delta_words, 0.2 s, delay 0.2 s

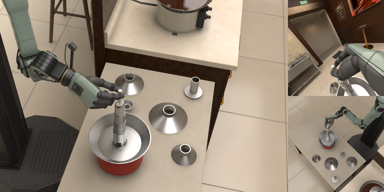R -38 1058 905, 85 45 27, 32 -4 -95, 2, tips 21 40 148, 22 67 150, 8 54 76, -14 52 67. Camera 1464, 4 76 65, 100 -5 0

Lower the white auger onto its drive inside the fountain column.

R down 24 tipaway 0 close 2t502511497i501490496m500500500r500500500
